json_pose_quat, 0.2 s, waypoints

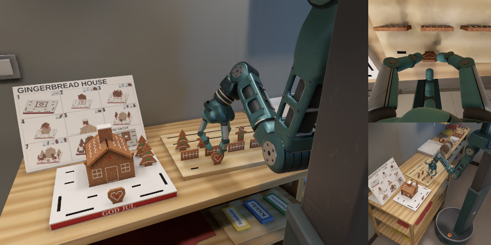R 409 139 80, 0 0 -100, -22 -98 0, 34, tips 0 -25 153, 22 13 153, -22 13 152. Base. Camera -325 243 448, 93 0 -36, -1 -100 -2
{"arm": {"position": [0.409, 0.139, 0.080], "rotation": [0.000, -0.994, 0.110, 0.000], "gripper": 0.034, "thumb": [0.000, -0.025, 0.153], "index": [0.022, 0.013, 0.153], "middle": [-0.022, 0.013, 0.152]}, "base": [0.000, 0.000, 0.000]}

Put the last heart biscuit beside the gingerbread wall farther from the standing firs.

{"arm": {"position": [0.409, 0.139, 0.073], "gripper": 0.024, "thumb": [0.000, -0.019, 0.153], "index": [0.017, 0.010, 0.153], "middle": [-0.018, 0.011, 0.152]}}
